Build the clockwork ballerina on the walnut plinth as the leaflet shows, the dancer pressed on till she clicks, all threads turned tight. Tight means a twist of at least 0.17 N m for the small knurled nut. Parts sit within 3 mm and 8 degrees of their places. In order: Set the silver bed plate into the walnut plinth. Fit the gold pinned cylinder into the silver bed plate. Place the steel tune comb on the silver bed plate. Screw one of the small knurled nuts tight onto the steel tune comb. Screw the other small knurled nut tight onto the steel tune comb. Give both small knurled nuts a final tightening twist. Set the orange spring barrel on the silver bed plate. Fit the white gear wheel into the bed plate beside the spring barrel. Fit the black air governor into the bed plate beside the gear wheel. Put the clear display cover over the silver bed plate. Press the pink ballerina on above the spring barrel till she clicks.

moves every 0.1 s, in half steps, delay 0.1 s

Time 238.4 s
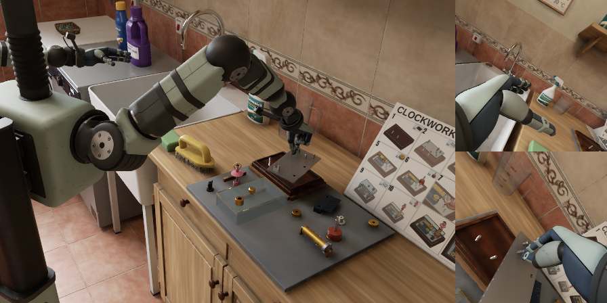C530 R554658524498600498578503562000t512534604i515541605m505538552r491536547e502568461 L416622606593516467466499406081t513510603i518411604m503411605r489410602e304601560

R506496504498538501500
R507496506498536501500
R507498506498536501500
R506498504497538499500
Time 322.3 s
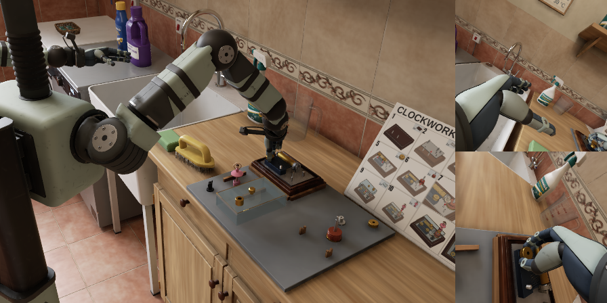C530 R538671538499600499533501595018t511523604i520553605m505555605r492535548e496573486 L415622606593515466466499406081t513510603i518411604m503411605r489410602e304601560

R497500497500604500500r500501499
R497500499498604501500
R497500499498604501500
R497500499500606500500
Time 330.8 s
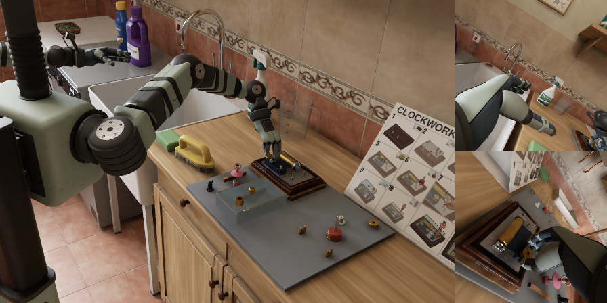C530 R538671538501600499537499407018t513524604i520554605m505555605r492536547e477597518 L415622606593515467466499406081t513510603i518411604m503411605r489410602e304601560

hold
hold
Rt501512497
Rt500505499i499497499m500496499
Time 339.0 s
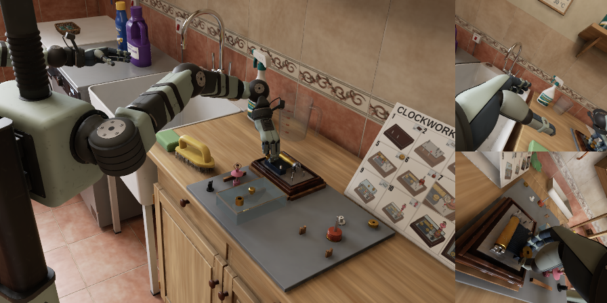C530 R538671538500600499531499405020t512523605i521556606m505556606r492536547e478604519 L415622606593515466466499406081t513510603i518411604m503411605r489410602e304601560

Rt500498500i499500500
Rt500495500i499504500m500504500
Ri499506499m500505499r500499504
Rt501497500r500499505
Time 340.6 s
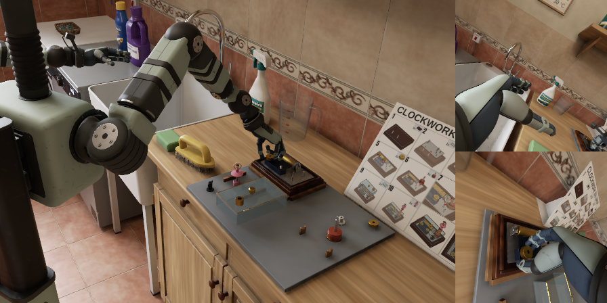C530 R538672538500600499600500490030t513518604i519561605m505560605r492534555e477573505 L415622606593515466466499406081t513510603i518411604m503411605r489410602e304601560

R502498495502396499500
R503498497502398499500
R503498497500396500500
R503500497501396502500
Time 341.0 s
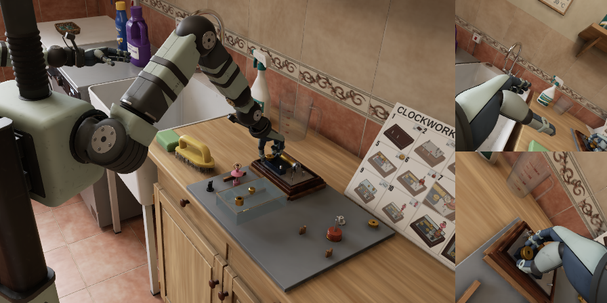C530 R537672538500600499579501562030t513518604i519561605m505560605r492534555e486568492 L415622606593515466466499406081t513510603i518411604m503411605r489410602e304601560

R503500497501396502500
R503500497500394500500
R503500497500394500500
R503500497501394502500
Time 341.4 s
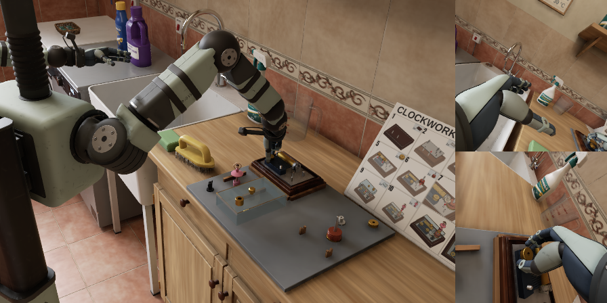C530 R537671538500600499513501599030t513518604i519561605m505560605r492534555e499574482 L415622606593516466466499406081t513510603i518411604m503411605r489410602e304601560

R501500497501396502500
R502500495500416500500
R501500493499456498500
R498498494500488500500
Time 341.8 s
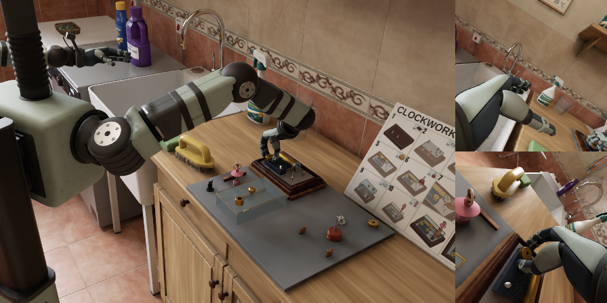C530 R538672538499600499444500583030t513518604i519561605m505560605r492534555e510591481 L416622606593516467466499406081t513510603i518411604m503411605r489410602e304601560

R495498498
hold
hold
hold
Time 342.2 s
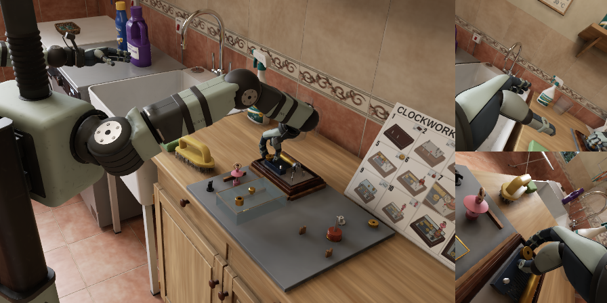C530 R538672538499600499439500580030t513518604i519561605m505560605r492534555e510593481 L415622606593515466466499406081t513510603i518411604m503411605r489410602e304601560

hold
Rt500501500i500499500m500499500
Rt500505500i500496500m500495500
hold
Rt500505500i500496500m500495500
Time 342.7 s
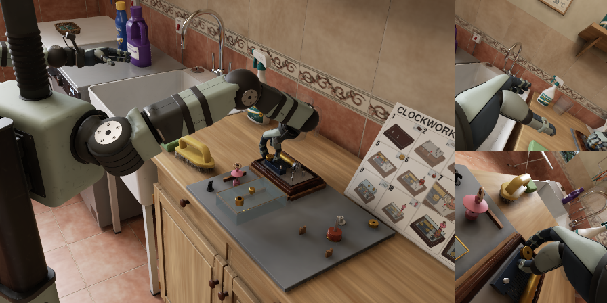C530 R538672538499600499440500580027t513519604i519559605m505559605r492534555e510593481 L415622606593516466466499406081t513510603i518411604m503411605r489410602e304601560

Rt500504500i500496500m500495500
Rt500499500i500496500m501500500
Rt500503499i500499500m500499499
Rt501509498i500498499m500496498r500500499
Rt501514496i500496498m500494497r500500497
Rm500494498
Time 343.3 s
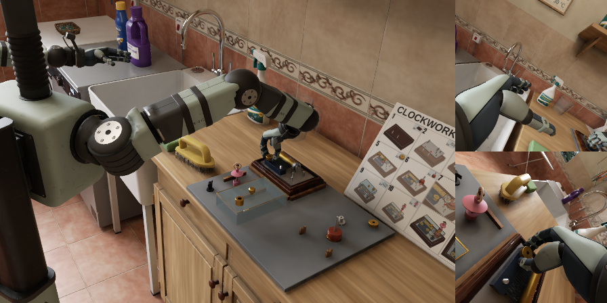C530 R538672538499600499440500580020t513523604i520556605m505555605r492534555e510593481 L415622606593516466466499406081t513510603i518411604m503411605r489410602e304601560

Ri499494499m500493498
Ri499494499r500500498
Rr500500498
Rt502512496r500500498
R497498497500504500500t502513496r500500498
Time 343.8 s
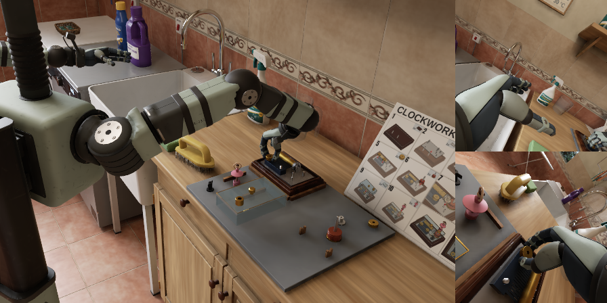C530 R538672538499600499440500580019t513524604i520555605m506555605r492534551e510593481 L416622606593516466466499406081t513510603i518411604m503411605r489410602e304601560

R496498500500538500500i499494498r500500498
R496498500500580500500r500501498
R495496498500600500500
R497498497499604498500
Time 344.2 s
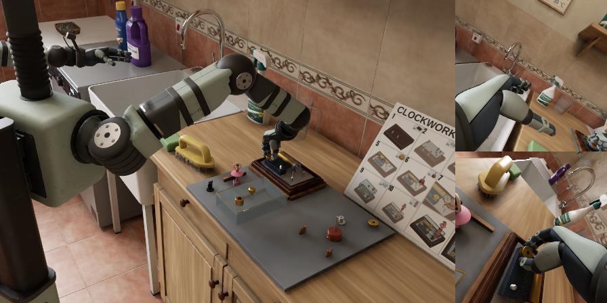C530 R538672538499600499473500596018t512523604i520555605m506554605r492535549e506584482 L416622606593516466466499406081t513510603i518411604m503411605r489410602e304601560

R497498499499606498500t503514496r500501499
R497498499500606500500
R497498499500606500500
R497498499499606498500
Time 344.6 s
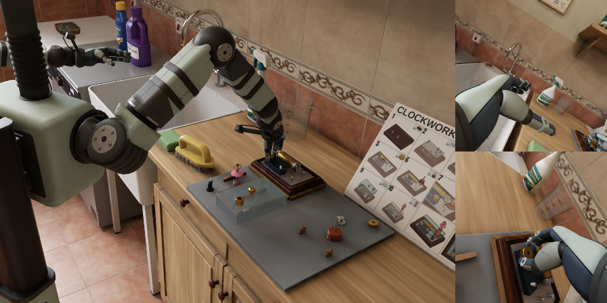C530 R538672538499600499548501588018t512524604i520554605m506555605r492536548e495571485 L415622606593516466466499406081t513510603i518411604m503411605r489410602e304601560

R497498499499606498500t504514496m499492497
R499500498500606500500
R499500498500606500500
R499498498499606498500
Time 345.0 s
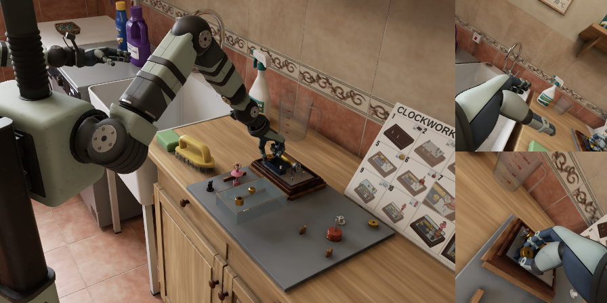C530 R538672538499600499595501530018t512524604i520554605m505555605r492536547e482568497 L415622606593515466466499406081t513510603i518411604m503411605r489410602e304601560

R499498498499608498500
R499498498500608500500
R501498497500606500500
R501498497499604498500
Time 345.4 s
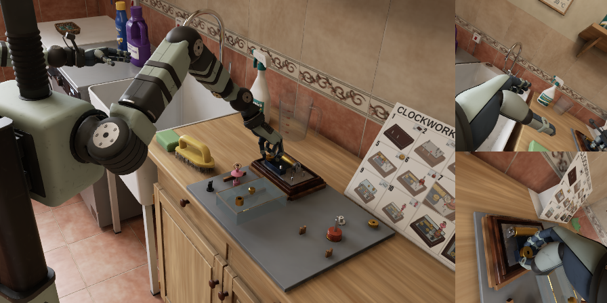C530 R538671538499600499589500454018t512525604i520555605m505555605r492536547e477578508 L415622606593515466466499406081t513510603i518411604m503411605r489410602e304601560

R501498497499600498500
R501500497500596500500
R497500499501566502500t507513497
R496500500501528502500t509514496
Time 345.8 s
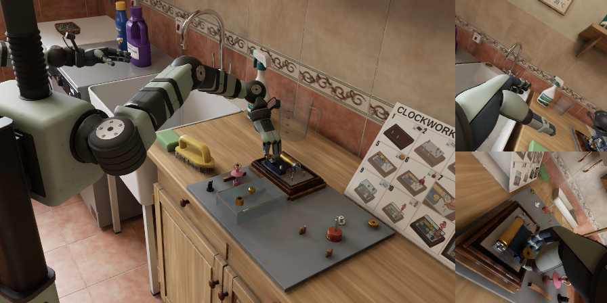C530 R538672538501600499537499407018t509525604i520554605m505556605r492536547e478599518 L415622606593515467466499406081t513510603i518411604m503411605r489410602e304601560

Rt509513497m500490496
hold
Rt503510497
Rt501505499i499498500m499495499
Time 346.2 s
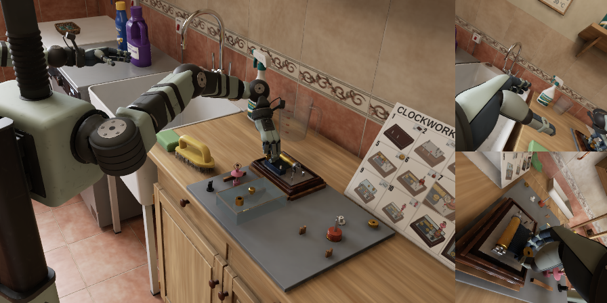C530 R538671538500600499531499405017t515526604i520554605m506557606r492536547e478604519 L416622606593516466466499406081t513510603i518411604m503411605r489410602e304601560

Rt499500500i500499500m499500500
Rt500499500i500500499m499501500
Rt500499500i500500499
Rt500499500i500501500m500500499
Rt500498500i499501500m500501500
Rt500496500i499503500m500503500
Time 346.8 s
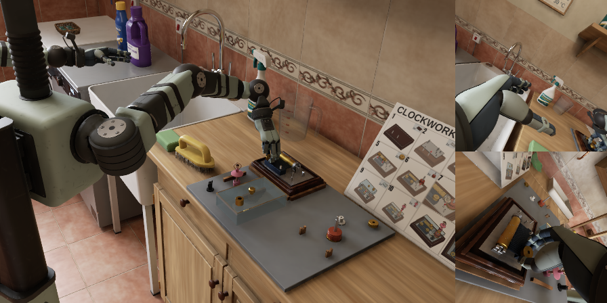C530 R538671538500600499531499405021t514524604i521557605m505559606r492536547e478604519 L415622606593515466466499406081t513510603i518411604m503411605r489410602e304601560

Rm500504500
hold
hold
R503500492500472500500
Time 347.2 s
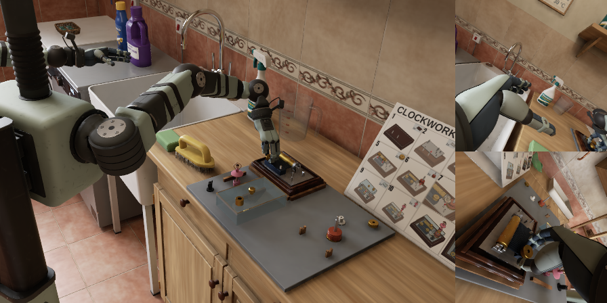C530 R538671539500600499532499405028t514521604i520560605m505562606r492536547e478604519 L415622606593515466466499406081t513510603i518411604m503411605r489410602e304601560

R503498490500434500500i500499500e497414477
R500498494500408500500e495388461
R497498497502396499500i500498500
R497498497502390499500t500499500i500500501m500498500r500499503
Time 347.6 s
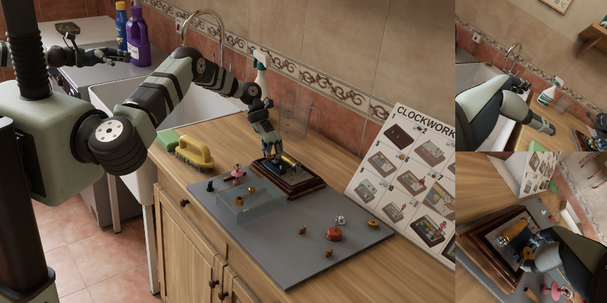C530 R538672538500600499566499425028t514520604i520560605m505563606r492536547e477589514 L415622606593515466466499406081t513510603i518411604m503411605r489410602e304601560

R498500496500390500500t499498500i500501500r500499504
R501500497500390500500i500501500r500499505
R501500497503392501500i500501500r500499505
R500500496503392501500
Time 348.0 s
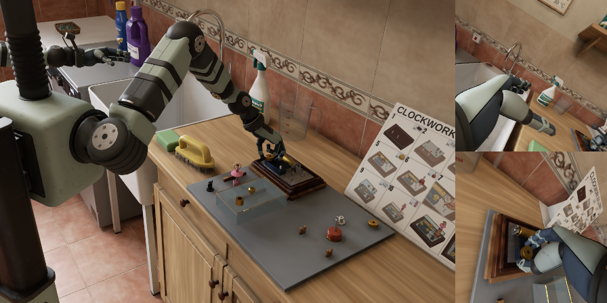C530 R537672538500600498600500497029t513519604i520560605m505561606r492535551e478572503 L415622606593515466466499406081t513510603i518411604m503411605r489410602e304601560

R502500495502390499500
R505498496500390500500
R505498496500390500500
R505498496502410499500
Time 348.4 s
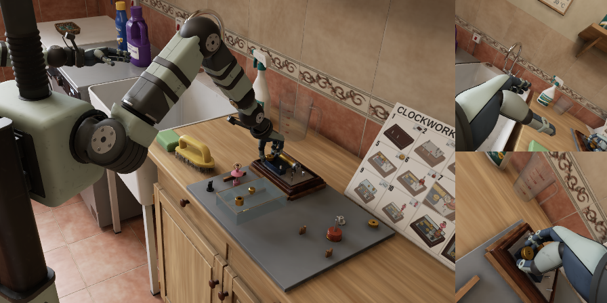C530 R537672538499600499571501570030t513519604i520560605m505561606r492534555e489568489 L415622606593515466466499406081t513510603i518411604m503411605r489410602e304601560

R503500497502450499500r500500501
hold
hold
hold
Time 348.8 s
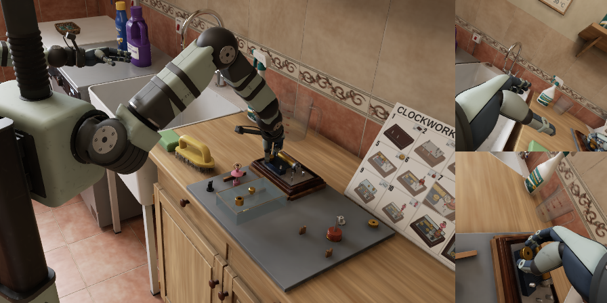C530 R538672538500600500536500593030t513519604i520560605m505561606r492534555e496571483 L416622606593516466466499406081t513510603i518411604m503411605r489410602e304601560

hold
hold
hold
hold
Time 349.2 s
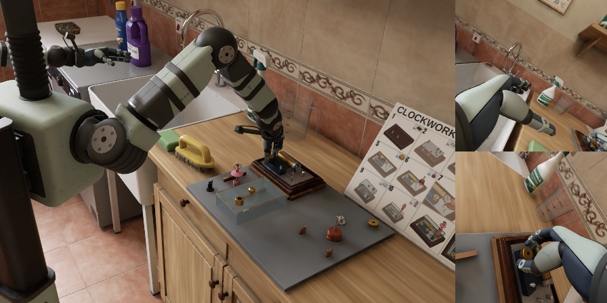C530 R538672538500600500537500593030t513519604i520560605m505561606r492534555e496571483 L415622606593515466466499406081t513510603i518411604m503411605r489410602e304601560

hold
R501500497
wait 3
Rt500502500i500497500m500496500
Rt500504500i500495500m500494500
Ri500495500
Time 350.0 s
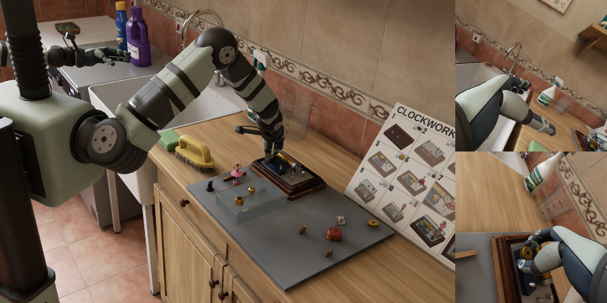C530 R538672538500600500537500593029t513519604i520560605m505561606r492534555e496571483 L415622606593515466466499406081t513510603i518411604m503411605r489410602e304601560

Rt499504500i500495500m500494500
Rt499504500i500495500m500494500
Rt500499500i500497500m500499500
Rt501510497i499495498m500495497r500500499
Rt503523492i498490496m500489494r500500497
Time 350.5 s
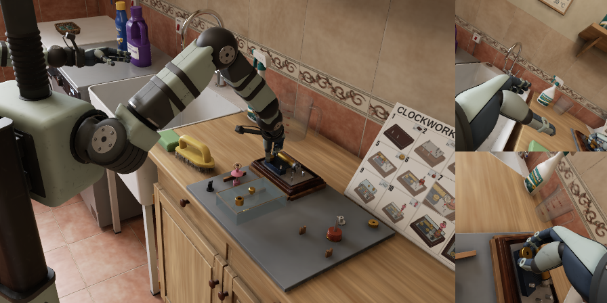C530 R538672538500600500537500593020t513521605i520554606m505554606r492534555e496571483 L415622606593516466466499406081t513510603i518411604m503411605r489410602e304601560

Rt504533486i497485494m499484492
Rt504531486
Ri497484494m499484493r500500498
Rt504530486r500500498
Rr500500498
